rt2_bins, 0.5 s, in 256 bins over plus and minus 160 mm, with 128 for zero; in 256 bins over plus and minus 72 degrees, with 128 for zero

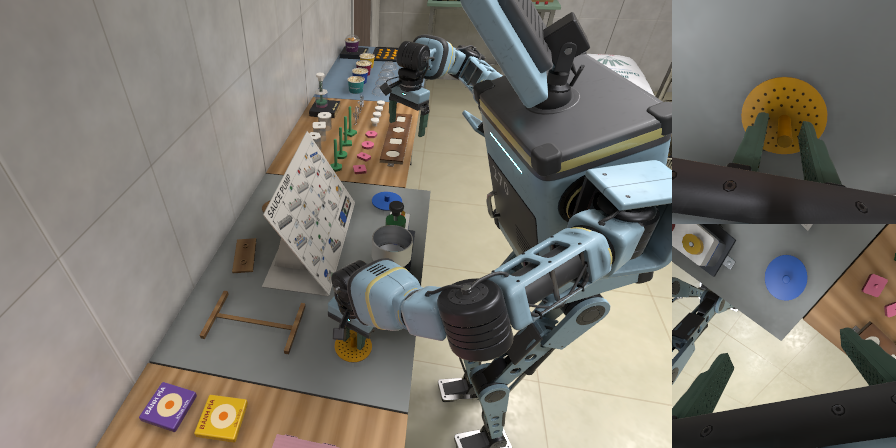R 251 -404 283, 1 -1 -100, 55 -84 1, 110. L 496 161 27, 0 -1 -100, 75 -66 0, 32. Base. Camera 582 783 916, -7 -76 -64, -99 11 -3

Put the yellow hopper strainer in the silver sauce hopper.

0 128 128 128 128 128 128 0 128 128 128 128 128 128 236 128 128 128
